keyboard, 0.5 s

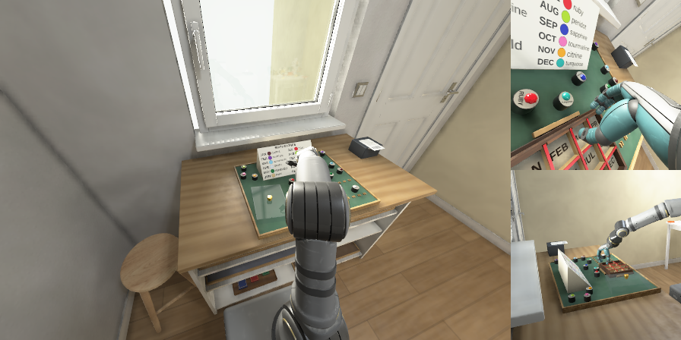R 247 502 543, 4 100 1, 72 -4 69, 36, tips 12 15 104, 18 64 105, 3 64 105. Base. Camera 569, 0 63 78, 100 0 0

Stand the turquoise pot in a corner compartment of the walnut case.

> a12 f5 w23 q10 j1
